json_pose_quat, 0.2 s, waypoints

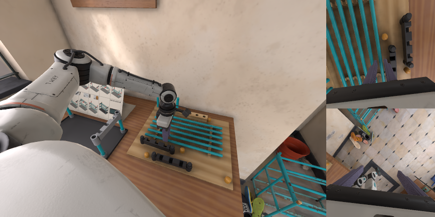R 300 -420 266, 0 0 -100, -57 -82 0, 128. L 454 301 52, 0 0 -100, -93 -36 0, 25. Base. Head 40 40. Camera 135 55 573, 59 49 -64, 64 -77 0
{"right": {"position": [0.300, -0.420, 0.266], "rotation": [0.002, -0.954, 0.299, -0.001], "gripper": 0.128}, "left": {"position": [0.454, 0.301, 0.052], "rotation": [0.002, 0.824, -0.567, 0.000], "gripper": 0.025}, "base": [0.000, 0.000, 0.000], "head": [0.699, 0.696]}

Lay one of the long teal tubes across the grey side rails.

{"left": {"position": [0.454, 0.301, 0.036]}, "head": [0.696, 0.696]}
